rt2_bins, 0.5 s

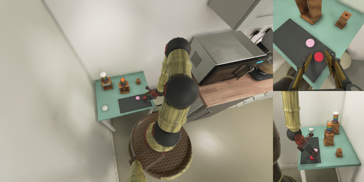R 411 -159 55, 39 19 -90, 44 -90 0, 53. Camera 33 156 1085, 41 -23 -88, -49 -87 0

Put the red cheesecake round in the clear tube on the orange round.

0 128 128 116 128 127 128 185
